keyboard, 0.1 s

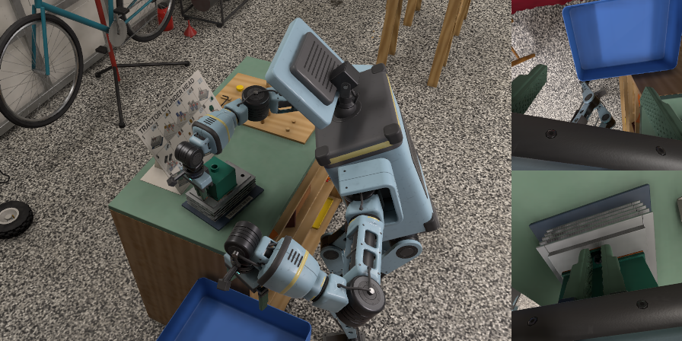R -235 1297 1201, 8 99 9, -71 -1 71, 12. L -62 1141 713, 0 100 0, -66 0 75, 110. Base. Camera 1399, -3 70 71, 100 4 0

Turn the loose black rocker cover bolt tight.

R> d1 k1 q12 l1
